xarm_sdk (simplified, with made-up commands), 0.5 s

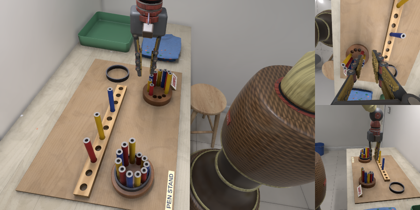R 542 42 184, -1 0 -100, 96 28 -1, 26. Camera 435 506 553, 7 -65 -75, -97 -23 10
arm.set_servo_cartesian([542.3, 42.2, 184.1, -179.2, 0.1, 106.1])
arm.set_gripper_position(168)

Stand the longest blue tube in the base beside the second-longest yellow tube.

arm.set_servo_cartesian([625.5, 115.2, 169.1, -179.6, -0.2, 96.6])
